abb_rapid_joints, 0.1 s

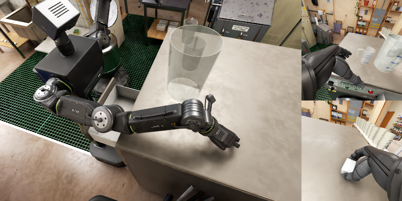R joints 95 10 -49 29 45 -64 48, 789 -161 1397, 29 37 -88, 89 -43 12, 41, tips 14 10 104, 20 64 105, 5 64 105, -8 34 54, -18 33 49. L joints 33 119 19 115 124 -66 81, 363 273 1596, 37 -65 -66, -88 -48 -1, 81, tips 13 10 103, 18 -89 104, 3 -89 105, -11 -90 102, -24 -88 86. Torso joints 927. Camera 603 -439 1927, -18 53 -83, 95 31 -1
T_ROB_R: MoveAbsJ [95.2,9.6,-49.2,29.5,44.6,-63.9,48.0], vmax, fine, tool0;
T_ROB_R: g_MoveTo 40.7;
T_ROB_R: Set_thumb [14.5,10.4,104.2];
T_ROB_R: Set_index [20.0,63.8,105.3];
T_ROB_R: Set_middle [5.3,63.6,104.9];
T_ROB_R: Set_ring [-8.4,33.8,54.1];
T_ROB_R: Set_little [-18.0,33.3,48.7];
T_ROB_L: MoveAbsJ [33.0,118.9,19.4,114.8,123.6,-66.0,81.2], vmax, fine, tool0;
T_ROB_L: g_MoveTo 80.6;
T_ROB_L: Set_thumb [12.6,10.3,103.3];
T_ROB_L: Set_index [17.8,-89.0,104.3];
T_ROB_L: Set_middle [3.3,-89.5,105.3];
T_ROB_L: Set_ring [-10.6,-90.1,102.1];
T_ROB_L: Set_little [-23.6,-87.9,85.8];
Set_torso [927.2];

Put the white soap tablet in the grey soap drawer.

T_ROB_R: MoveAbsJ [95.6,11.4,-47.6,32.0,47.0,-65.8,44.7], vmax, fine, tool0;
T_ROB_R: g_MoveTo 25.0;
T_ROB_R: Set_thumb [14.5,33.4,100.2];
T_ROB_R: Set_index [19.0,52.8,103.3];
T_ROB_R: Set_middle [5.3,52.5,101.9];
T_ROB_R: Set_ring [-8.4,33.8,52.8];
T_ROB_R: Set_little [-17.0,33.3,46.7];
T_ROB_L: MoveAbsJ [33.0,119.0,19.5,114.8,123.6,-66.0,81.3], vmax, fine, tool0;
